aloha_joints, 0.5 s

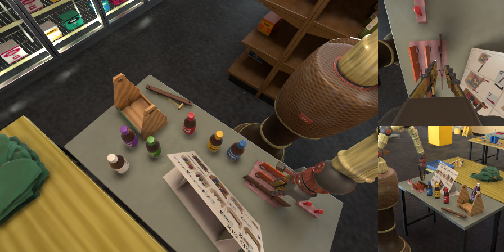R joints -9 32 35 93 0 20 -90, 551 88 119, 0 0 -100, 99 15 0, 22. Torso joints 401. Base. Camera 884 -131 812, -35 -28 -89, -72 70 6
[-0.164, 0.552, 0.616, 1.617, 0.006, 0.351, -1.565, 0.17, 0.401, 0.000, 0.000, 0.000]

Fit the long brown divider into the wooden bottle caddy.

[-0.167, 0.575, 0.627, 1.604, 0.018, 0.325, -1.574, 0.17, 0.401, 0.000, 0.000, 0.000]
